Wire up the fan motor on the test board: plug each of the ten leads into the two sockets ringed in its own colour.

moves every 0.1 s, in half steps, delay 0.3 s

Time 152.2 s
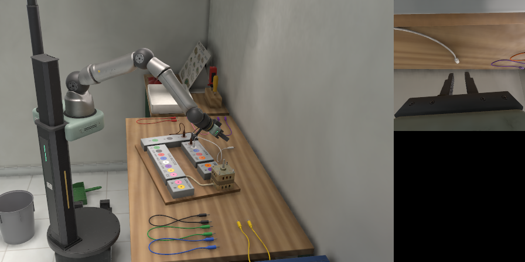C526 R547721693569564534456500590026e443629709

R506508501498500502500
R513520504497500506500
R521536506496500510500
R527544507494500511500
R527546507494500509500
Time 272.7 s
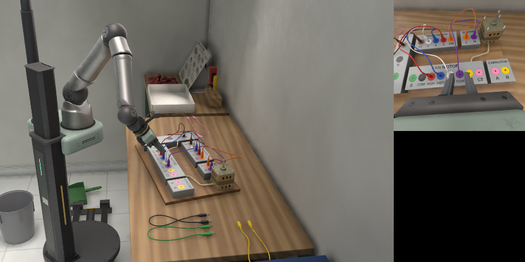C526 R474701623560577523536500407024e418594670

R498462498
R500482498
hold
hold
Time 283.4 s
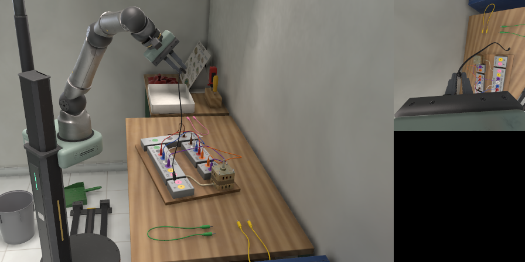C526 R493600575567571519435569468011e410587637

R500500500
hold
hold
hold
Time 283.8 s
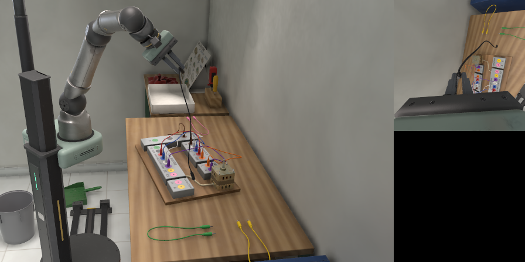C526 R492600576567572520437569464011e409586639

hold
R502500500498500500500
hold
hold
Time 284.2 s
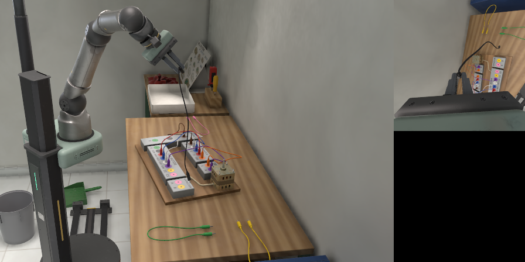C526 R491600576567572520437569464011e409586639

hold
B502502500
B507509500
B515518500
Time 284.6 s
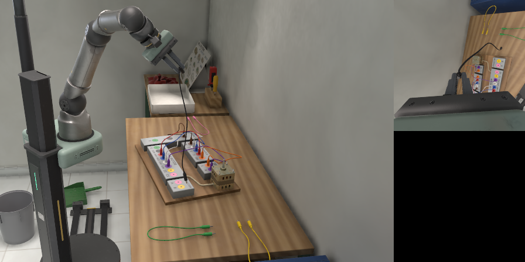C526 R492600576567572519437569464011e409586639

B524527500
B531535500
B536541500
B539545500
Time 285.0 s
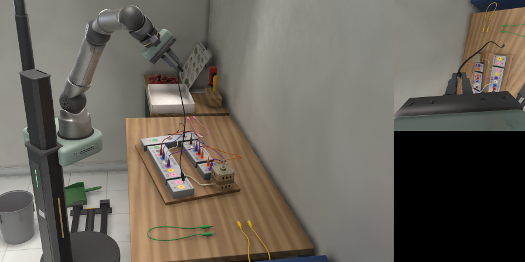C526 R490600583567572519437569464011e408586644

B540547500
R500500500 B539546499
B537543499
B534539500
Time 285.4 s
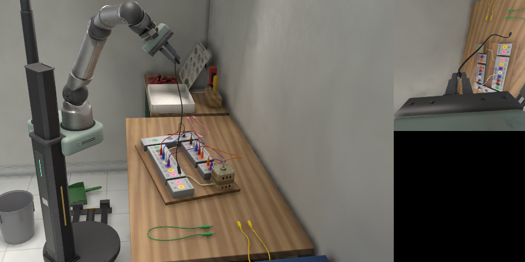C526 R486600608567572519437569464011e404586667

B528532500
B520523500
B512514500
hold
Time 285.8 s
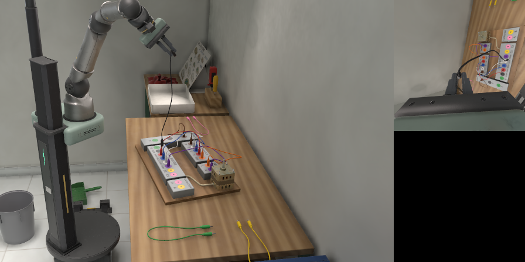C526 R482600632567572519437569464011e399586692

hold
hold
hold
hold
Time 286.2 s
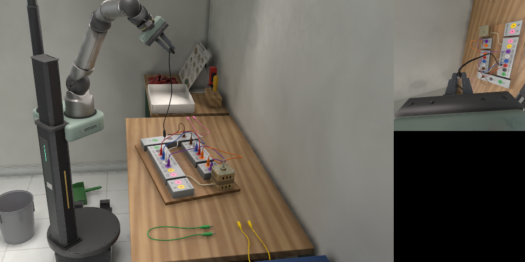C526 R480600639567572519437569464011e397586701

hold
hold
hold
R501500508498498500500
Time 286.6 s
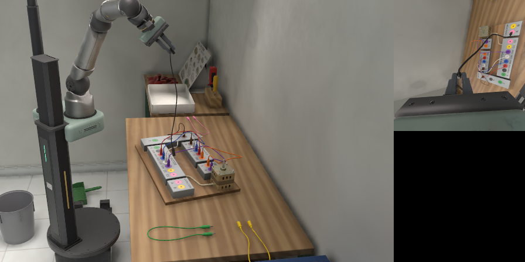C526 R480600638567572519437569464011e398586701

R501500516496494499500
R500502526492490499500
R500504535488488498500
R500502547486484498500
